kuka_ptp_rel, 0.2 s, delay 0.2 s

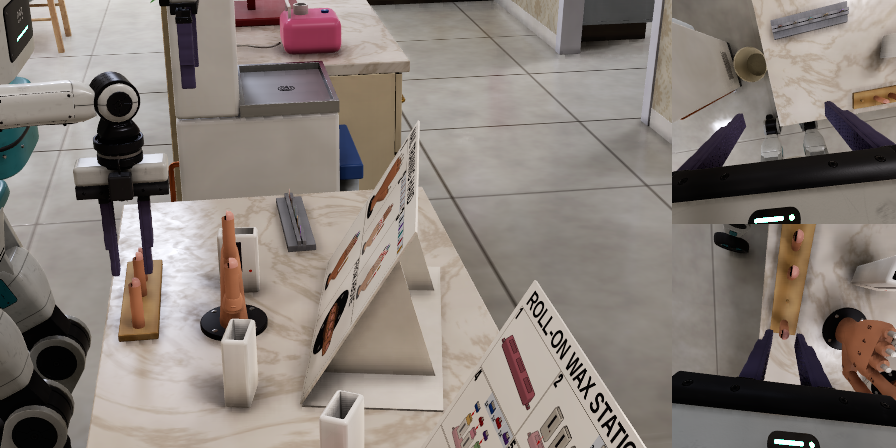R joints -13 94 10 109 -87 86 -72, 364 -467 116, 0 0 -100, 100 4 0, 36. L joints 116 10 -94 81 115 -94 72, 440 -4 276, 0 0 -100, 0 -100 0, 128. Torso joints 347. Base. Camera 559 -1841 802, 7 91 -42, 100 -8 -1

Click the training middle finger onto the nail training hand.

R: PTP_REL {A1 -4.78, A2 1.84, A3 -0.79, A4 -0.42, A5 -0.18, A6 -5.82, A7 0.07}
